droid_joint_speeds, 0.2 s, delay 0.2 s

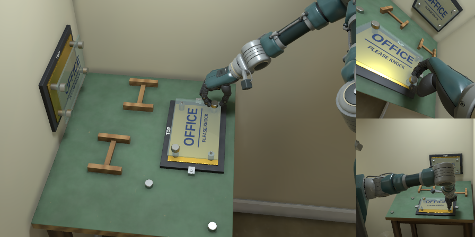R joints 57 119 -101 111 63 -12 37, 259 -566 908, 0 0 -100, 93 -36 0, 24, tips 13 26 124, 23 65 124, 7 64 126, -10 43 56, -22 42 51. Torso joints 745. Base. Camera 597 399 1919, -15 -67 -73, -98 21 1

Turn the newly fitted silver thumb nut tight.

[-1.17, -0.05, 0.56, -0.13, -0.05, 0.73, 0.20, 0.77, 0.000, 0.000, 0.000, 0.000, -0.008, -0.002, 0.000, -0.006, -0.001, 0.000, 0.000, 0.000, 0.000, 0.000, 0.000, 0.016, 0.000, 0.000, 0.00]
